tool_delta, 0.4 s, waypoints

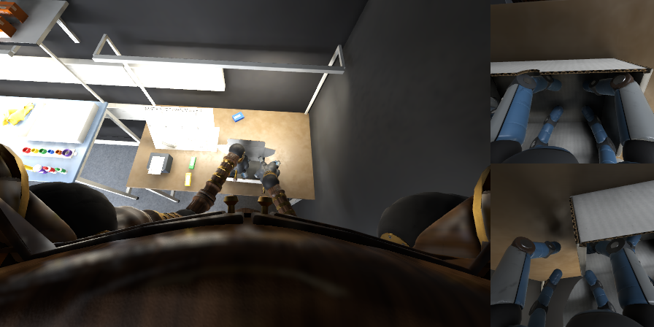R 133 1054 389, 4 81 58, -52 -48 71, 75, tips 0 -44 179, 40 -1 177, 1 50 180, -44 0 178. L -42 1093 384, 0 100 0, -79 0 -61, 63, tips 0 41 176, 42 0 176, 0 -41 176, -42 1 176. Base. Head 2 69. Camera 1111, 0 93 36, 100 0 0

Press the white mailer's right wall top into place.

R499497504502500500484t500500500i503499501m498489498r500500500 L501504511500501501515t500507502i507499503m500493502r493499502 B500500500 E499500
